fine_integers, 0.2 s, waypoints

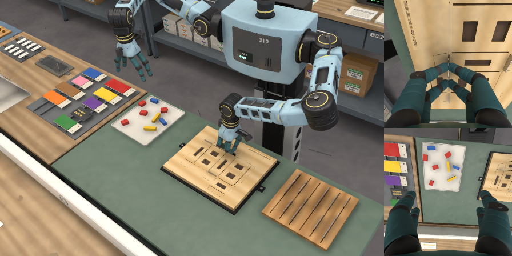R 379 -378 295, 0 0 -100, 0 100 0, 112, tips 19 -66 131, 19 66 131, -19 66 131, -19 -66 131. L 345 11 48, -1 -11 -99, 100 -10 0, 0, tips 19 6 130, 19 -5 130, -19 -4 130, -19 5 131. Base. Camera 1202 594 1124, -55 -48 -68, -58 81 -10
37942,-37813,29470,4,-31396,-38,11170,1859,-6584,13116,1857,6569,13122,-1857,6569,13122,-1857,-6568,13122,34510,1113,4790,22716,20606,-1183,0,1882,604,12951,1857,-544,13029,-1857,-409,13049,-1857,548,13054,0,0,0

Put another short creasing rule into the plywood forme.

37942,-37823,29468,4,-31407,-22,11170,1859,-6583,13117,1857,6567,13123,-1857,6566,13123,-1857,-6567,13123,34525,1197,4647,22718,20603,-1184,0,1879,-1304,11847,1857,2648,10636,-1857,2828,10642,-1857,-2642,10730,-2,0,0
